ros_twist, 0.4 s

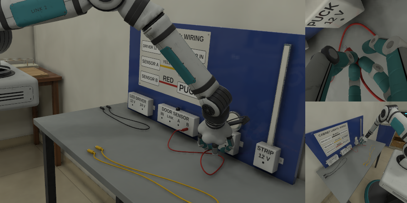R 667 -335 870, 50 31 -81, -85 -1 -53, 6, tips 0 -10 144, 27 -9 146, 9 6 145, -9 8 144, -27 -9 147. Base. Camera -113 -912 1301, 62 73 -29, 77 -64 5

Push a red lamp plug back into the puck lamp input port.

twist: {linear: {x: 0.017, y: 0.004, z: -0.006}, angular: {x: 0.25, y: 0.10, z: -0.59}}
gripper: {position: 0.000}
thumb: {thumb_x: 0.000, thumb_y: 0.000, thumb_z: 0.000}
index: {index_x: 0.000, index_y: 0.000, index_z: 0.000}
middle: {middle_x: 0.000, middle_y: 0.000, middle_z: 0.000}
ring: {ring_x: 0.000, ring_y: 0.000, ring_z: 0.000}
little: {little_x: 0.000, little_y: 0.000, little_z: 0.000}
cmd_vel: {linear: {x: 0.000, y: 0.000}, angular: {z: 0.000}}
